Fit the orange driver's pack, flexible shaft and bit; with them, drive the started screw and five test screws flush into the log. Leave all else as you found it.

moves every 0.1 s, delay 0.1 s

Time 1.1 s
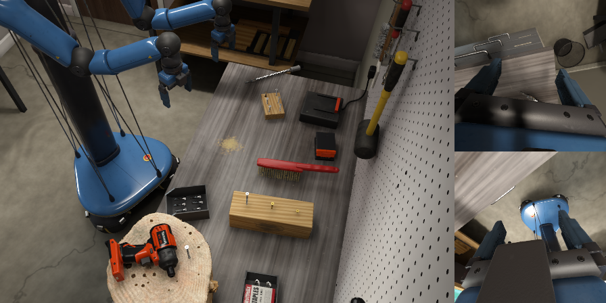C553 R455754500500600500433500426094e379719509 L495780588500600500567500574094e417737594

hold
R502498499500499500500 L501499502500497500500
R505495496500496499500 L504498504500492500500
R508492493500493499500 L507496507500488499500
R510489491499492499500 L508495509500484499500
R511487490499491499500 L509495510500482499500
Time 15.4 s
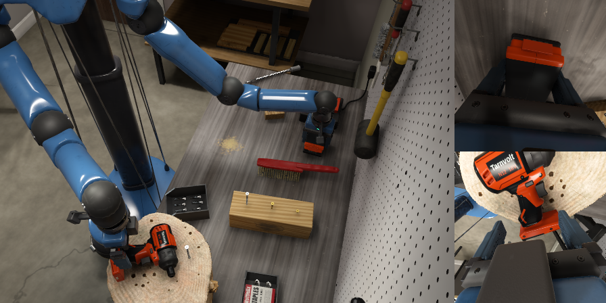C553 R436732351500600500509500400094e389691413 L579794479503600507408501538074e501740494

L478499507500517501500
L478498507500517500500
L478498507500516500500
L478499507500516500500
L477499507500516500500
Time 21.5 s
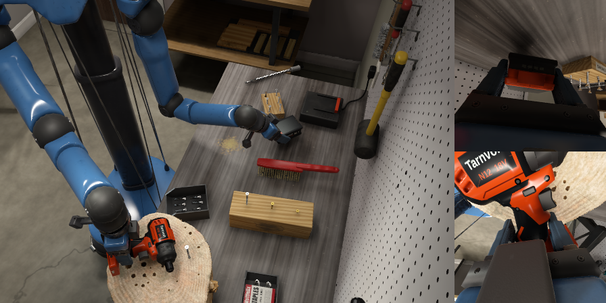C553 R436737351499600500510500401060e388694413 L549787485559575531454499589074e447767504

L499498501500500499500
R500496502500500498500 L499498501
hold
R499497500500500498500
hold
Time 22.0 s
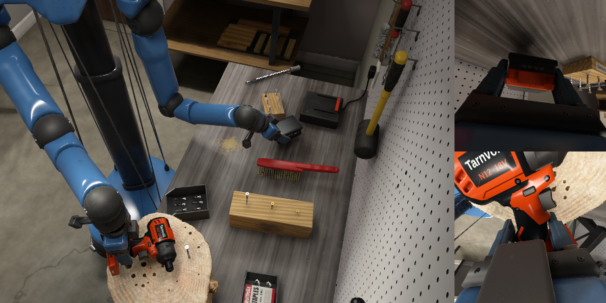C553 R435736351499600500510500401060e388695413 L549787485559574531454499589074e447766504

R499496501
R500496502
hold
L499498502
R500496502 L499497502
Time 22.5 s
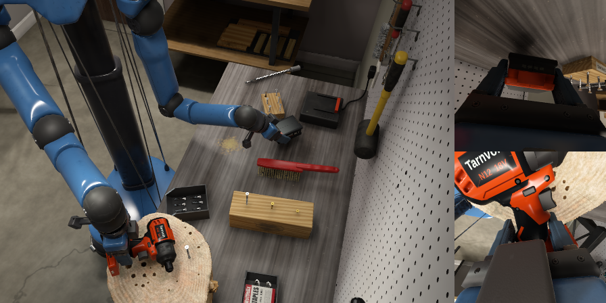C553 R435736351500600500510500401060e388695413 L549787485559574531454499589074e447767504

hold
hold
hold
R500486501
R499477501 L497497500
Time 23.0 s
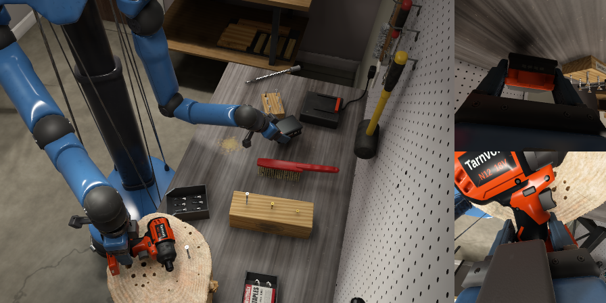C553 R435736351500600500511500401060e388695413 L549787485559574531454499589074e447767504

R497475497498498496500 L491491492496500499500
R495481493497496495500 L483484482491501500500
R494491490496494493500 L475477473487502501500
R494499489494492491500 L470472466485502501500
R493505491493491491500 L467471463483502502500
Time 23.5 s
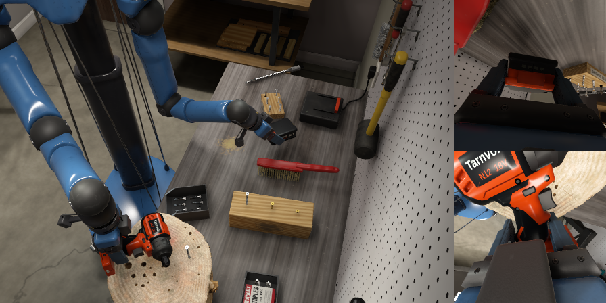C553 R434728347507600495518494402060e386695412 L540780476559579519455512589074e445767505

R494505495493491491500 L467472462482503503500
R494503500492492491500 L467474461482503503500
R492501503491492491500 L467476460483503503500
R489499506490493491500 L466476460483504504500
R487498508490493491500 L465476460482504505500
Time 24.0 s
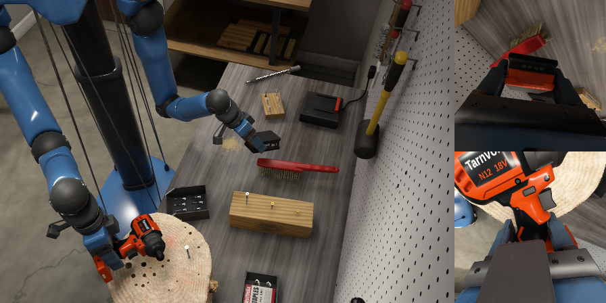C553 R430732346523596482531475408060e379713414 L522766454554584489458537583074e445767504

R487497509489494492500 L464477461482504507500
R487496510489494492500 L464479461483504508500
R489496510489494492500 L464479462484504509500
R490496508490494492500 L464477462484504511500
R491496507490493492500 L464476464485504512500
